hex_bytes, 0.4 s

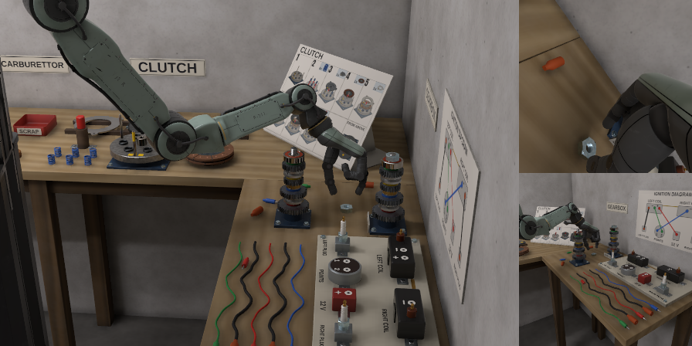R 218 848 1711, -1 96 -28, 100 1 1, 28, tips 19 23 148, 20 89 150, 8 52 89, -13 49 79. Base. Camera 1786, 0 42 91, 100 1 0

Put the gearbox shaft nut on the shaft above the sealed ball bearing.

803803810800800800C16800800800800800800800800800800800800800800800
